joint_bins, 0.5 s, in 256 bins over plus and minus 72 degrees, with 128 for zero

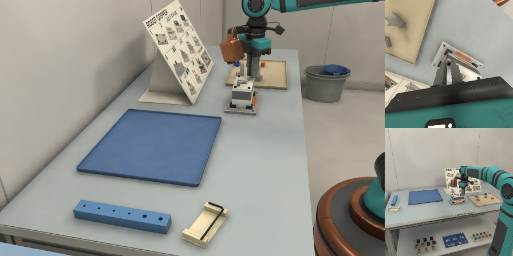R joints -14 -7 106 0 81 -42, 570 123 90, 0 0 -100, -82 57 0, 12. Camera 254 1189 495, 39 -78 -48, -90 -44 -2

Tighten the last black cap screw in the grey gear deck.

128 128 128 128 128 138 0
